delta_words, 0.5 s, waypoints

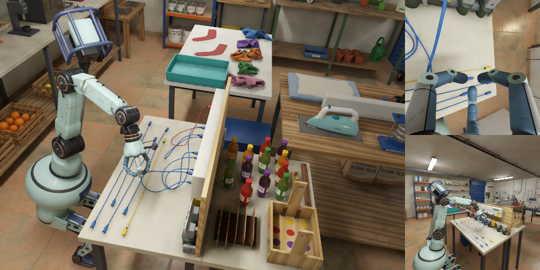R -181 987 1007, 23 86 -45, -69 -18 -70, 20, tips 0 -18 133, 16 9 133, -15 9 132. Base. Camera 1165, 5 60 80, 100 -8 0

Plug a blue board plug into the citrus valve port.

R left 52 down 104 near 8 tipnear 3 cw 27 tipleft 3 open 1t500501500i500500500m500500500
